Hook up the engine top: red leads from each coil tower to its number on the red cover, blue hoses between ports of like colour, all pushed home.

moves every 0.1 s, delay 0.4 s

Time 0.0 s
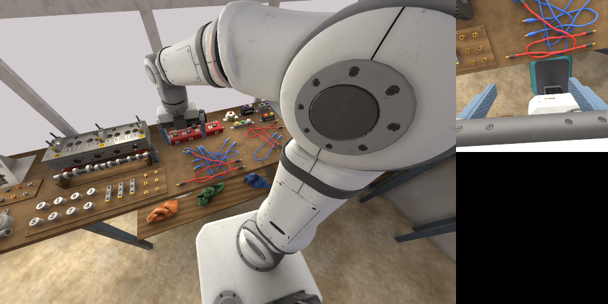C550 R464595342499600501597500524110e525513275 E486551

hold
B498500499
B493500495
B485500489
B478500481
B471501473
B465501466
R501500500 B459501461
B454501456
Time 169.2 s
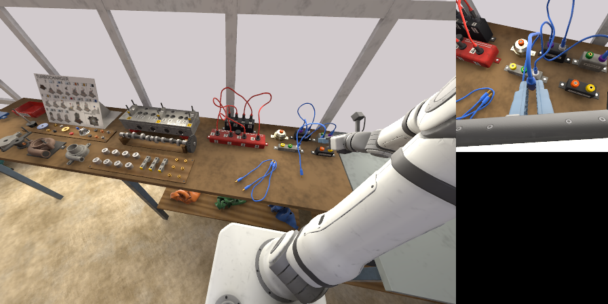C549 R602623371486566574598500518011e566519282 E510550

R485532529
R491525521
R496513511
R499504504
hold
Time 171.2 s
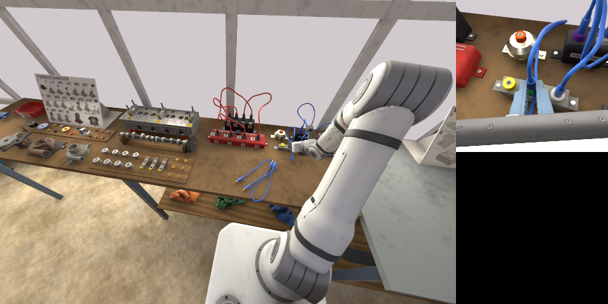C549 R589655395490567574599500514011e574535312 E510550

R498522498497499501500
R498521499491500500500
R499513500492500500500
R499505501497500501500
R500503501
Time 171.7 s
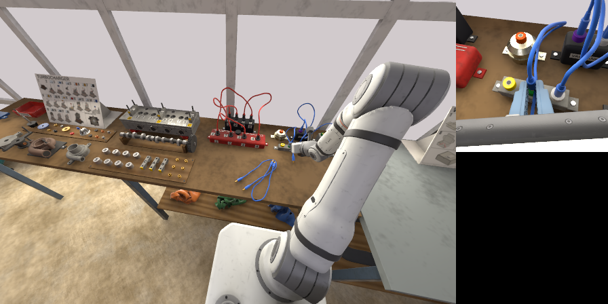C549 R589655395490563577599499514011e575536313 E510550

hold
hold
R499507500496500500500
R498510499493500500500
R498514499493500499500
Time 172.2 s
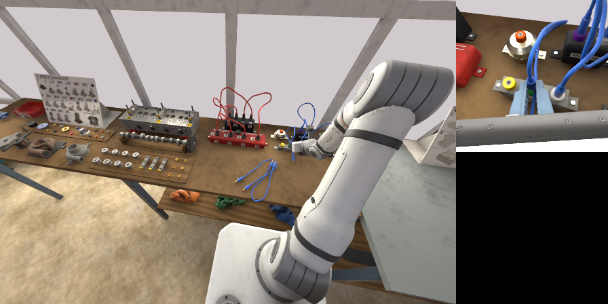C549 R589654394490566574599500514011e574534311 E510550

R498517498496500500500
R498518498501500501500
R498518498504500502500
R498518498498500501500
R498517499491500501500
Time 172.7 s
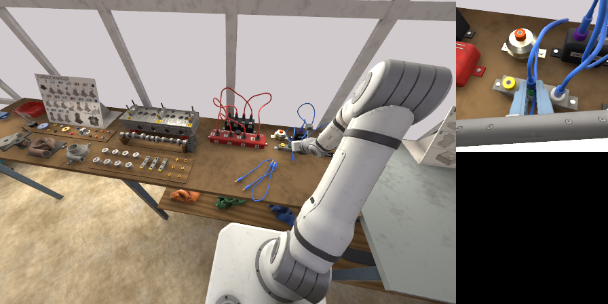C549 R589655395491569572599499514011e573534312 E510550

R499511500493500500500
R499504501498500501500
R500503501499500501500
hold
hold
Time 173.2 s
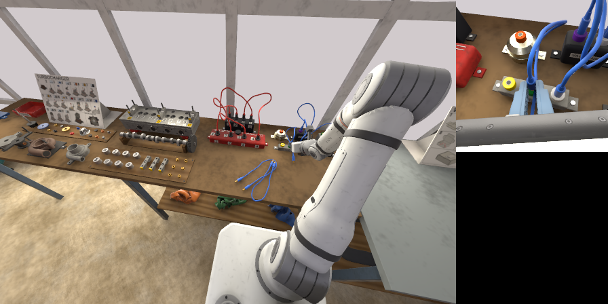C549 R589655394490566574599499514011e574535311 E510550

R498496496
R497491490
R497494481
R499500475
R508503479
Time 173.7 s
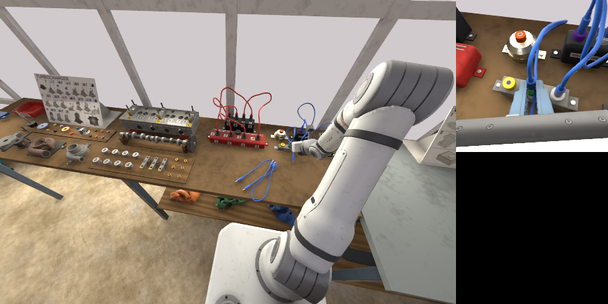C550 R589654393490567574599500513011e573534310 E510550

R517501492499499500500
R509492505
R493486512
R487489519
R490496520
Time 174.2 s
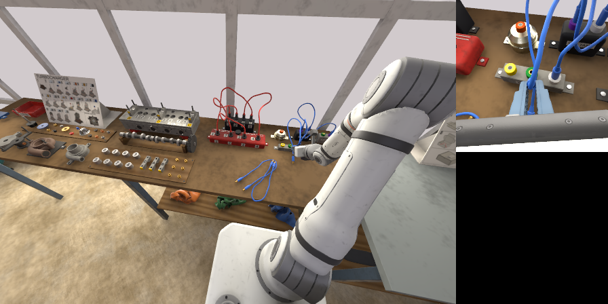C550 R592654386490567574599500514011e575532306 E510550

R496500514
hold
hold
hold
hold
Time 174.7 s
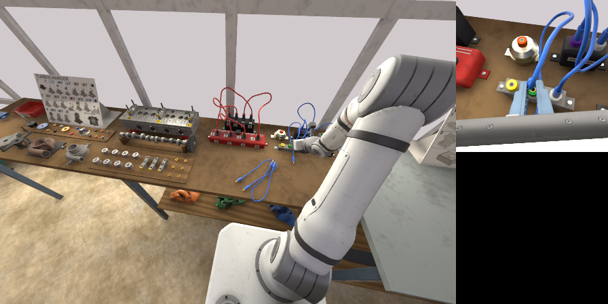C550 R589650394490567574599500514011e571532307 E510550

hold
R500500499496500500500
R499500499491500499500
R499500499489500498500
R500501499489500499500
R501500499489500499500
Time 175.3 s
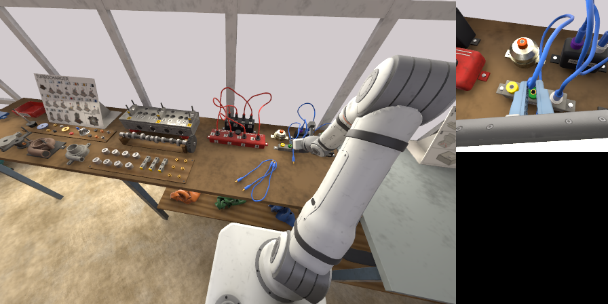C550 R589650394490568572599500514011e571531307 E510550

R500500499489500498500
R499500499489500498500
R500500499488500499500
R501500498488500499500
R500500498489500498500
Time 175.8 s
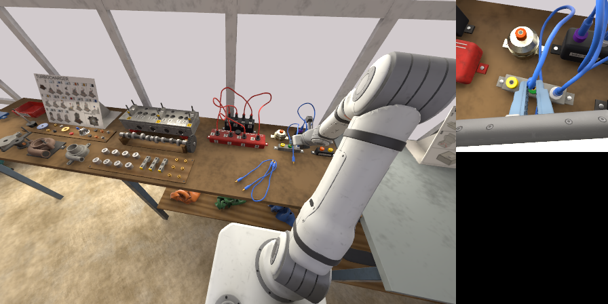C549 R589650394492582557599500514011e568530307 E510550

R500500498489500498500
R501500498489500498500
R501500497489500499500
R500500497490500499500
R501499499494500499500
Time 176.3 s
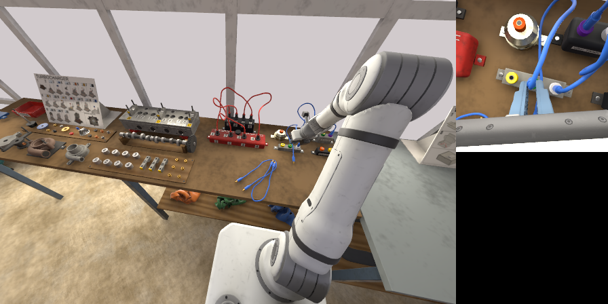C549 R589650393495593537599500514011e566531309 E510550

R501499500
hold
hold
R500503501
R500505502501500499500
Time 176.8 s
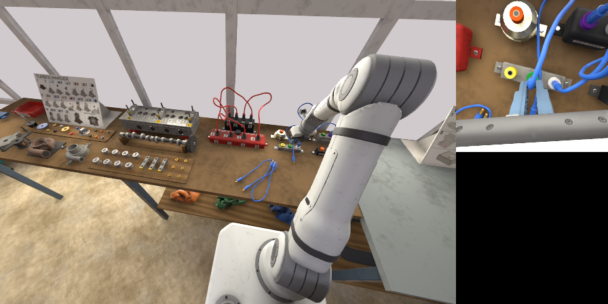C550 R589650393496596527599500514011e566532311 E510550

R500508502
R499509500
R500509499
R499509499
R499506499
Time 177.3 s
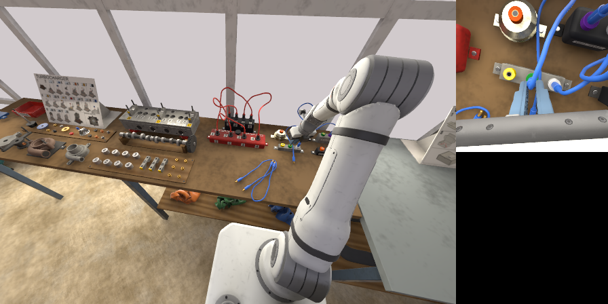C549 R589652393497596528599499514011e566533313 E510550

R499504499
hold
hold
R499505499
R499507499498500501500
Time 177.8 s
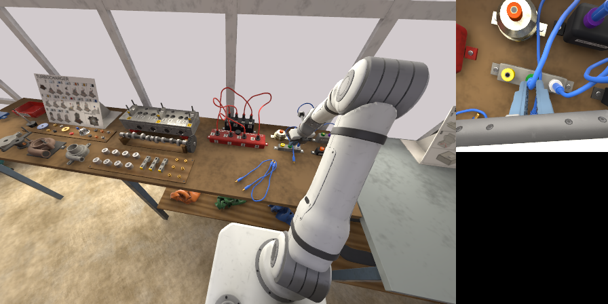C549 R589653393497596528599499514011e566534313 E510550

R499511498496500501500
R499515498494500500500
R498517498493500500500
R498518497494500500500
R498517497499500501500
R498517497503500502500
R498518497499499502500
R498516498493499500500
